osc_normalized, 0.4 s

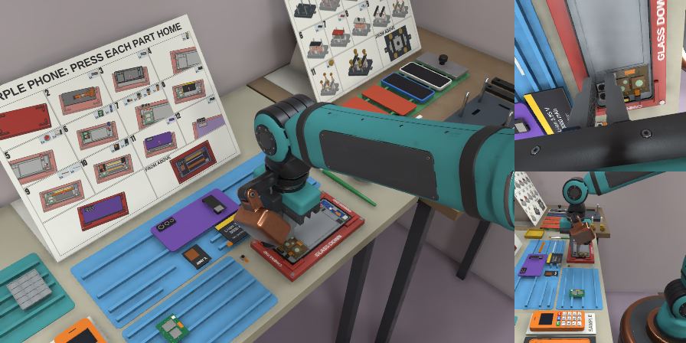R 480 -215 21, 0 0 -100, -93 36 0, 12. Camera 264 336 702, 32 -66 -68, -90 -44 0

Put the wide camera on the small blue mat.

[-0.003, 0.002, -0.001, 0.000, 0.000, 0.000, 0.84]
